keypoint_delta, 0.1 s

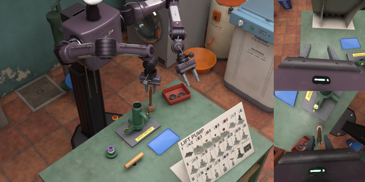R 39 1388 1370, 0 100 0, -97 0 24, 32. L 272 1336 1384, 38 70 -60, -84 0 -54, 57. Base. Camera 1547, -2 71 70, 100 3 0

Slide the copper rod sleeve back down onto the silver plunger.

R500500500495500501504500499 L500500500 B500500500
